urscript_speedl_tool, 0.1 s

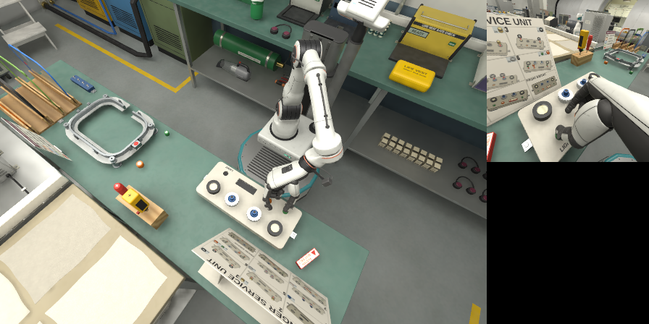R 138 844 287, -1 90 -44, -100 3 8, 21, tips 26 38 176, 22 98 178, 9 62 105, -14 57 93, -31 55 84. Base. Camera 926, 1 87 49, 100 -1 0

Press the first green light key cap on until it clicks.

speedl(in_tool([0.036, 0.026, -0.090, 0.00, 0.00, 0.00]), a=5)
rq_move(205)
set_thumb([-0.006, -0.011, 0.000])
set_index([0.000, 0.000, 0.000])
set_middle([0.000, 0.000, 0.000])
set_ring([0.000, 0.000, 0.000])
set_little([0.000, 0.000, 0.000])
set_base([0.000, 0.000, 0.00])
